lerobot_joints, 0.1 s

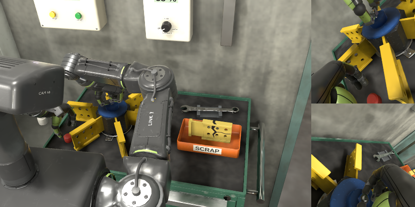R joints 101 1 -96 77 72 -109 125, 527 3 1066, 2 1 -100, 59 -81 1, 6, tips 17 31 107, 18 61 108, 6 44 69, -10 41 62, -21 40 56. L joints 97 54 -98 130 56 -70 70, 433 149 1017, 1 0 -100, -97 23 -1, 43, tips 15 -18 125, 24 -76 125, 6 -76 125, -10 -40 66, -21 -39 59. Torso joints 457. Base. Camera -324 -349 1762, 77 18 -62, 18 -98 -6
{"right_j1.pos": 101.2, "right_j2.pos": 0.5, "right_j3.pos": -96.4, "right_j4.pos": 76.6, "right_j5.pos": 71.6, "right_j6.pos": -108.6, "right_j7.pos": 125.0, "right_grip.pos": 6, "right_thumb_x.pos": 17.2, "right_thumb_y.pos": 31.5, "right_thumb_z.pos": 106.5, "right_index_x.pos": 17.9, "right_index_y.pos": 60.6, "right_index_z.pos": 108.3, "right_middle_x.pos": 6.3, "right_middle_y.pos": 43.5, "right_middle_z.pos": 68.6, "right_ring_x.pos": -9.7, "right_ring_y.pos": 41.0, "right_ring_z.pos": 61.6, "right_little_x.pos": -21.0, "right_little_y.pos": 39.8, "right_little_z.pos": 55.8, "left_j1.pos": 96.6, "left_j2.pos": 54.2, "left_j3.pos": -98.1, "left_j4.pos": 130.5, "left_j5.pos": 55.9, "left_j6.pos": -69.9, "left_j7.pos": 70.3, "left_grip.pos": 44, "left_thumb_x.pos": 14.6, "left_thumb_y.pos": -18.0, "left_thumb_z.pos": 124.5, "left_index_x.pos": 23.5, "left_index_y.pos": -75.5, "left_index_z.pos": 125.3, "left_middle_x.pos": 6.1, "left_middle_y.pos": -75.6, "left_middle_z.pos": 124.9, "left_ring_x.pos": -9.8, "left_ring_y.pos": -39.9, "left_ring_z.pos": 66.2, "left_little_x.pos": -21.4, "left_little_y.pos": -39.2, "left_little_z.pos": 59.5, "t1.pos": 457.4, "forward.pos": 0.0, "left.pos": 0.0, "turn_left.pos": 0.0}

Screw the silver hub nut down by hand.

{"right_j1.pos": 99.9, "right_j2.pos": -3.1, "right_j3.pos": -95.5, "right_j4.pos": 68.8, "right_j5.pos": 73.9, "right_j6.pos": -113.4, "right_j7.pos": 130.9, "right_grip.pos": 6, "right_thumb_x.pos": 17.2, "right_thumb_y.pos": 30.5, "right_thumb_z.pos": 106.5, "right_index_x.pos": 17.9, "right_index_y.pos": 60.6, "right_index_z.pos": 109.3, "right_middle_x.pos": 6.3, "right_middle_y.pos": 43.5, "right_middle_z.pos": 69.6, "right_ring_x.pos": -9.7, "right_ring_y.pos": 41.0, "right_ring_z.pos": 62.6, "right_little_x.pos": -21.1, "right_little_y.pos": 39.8, "right_little_z.pos": 56.8, "left_j1.pos": 96.6, "left_j2.pos": 54.1, "left_j3.pos": -98.1, "left_j4.pos": 130.5, "left_j5.pos": 55.9, "left_j6.pos": -70.0, "left_j7.pos": 70.4, "left_grip.pos": 45, "left_thumb_x.pos": 14.9, "left_thumb_y.pos": -17.4, "left_thumb_z.pos": 124.1, "left_index_x.pos": 23.5, "left_index_y.pos": -76.1, "left_index_z.pos": 125.3, "left_middle_x.pos": 6.6, "left_middle_y.pos": -75.5, "left_middle_z.pos": 125.2, "left_ring_x.pos": -9.9, "left_ring_y.pos": -40.3, "left_ring_z.pos": 65.8, "left_little_x.pos": -20.8, "left_little_y.pos": -39.5, "left_little_z.pos": 59.5, "t1.pos": 457.5, "forward.pos": 0.0, "left.pos": 0.1, "turn_left.pos": 0.0}
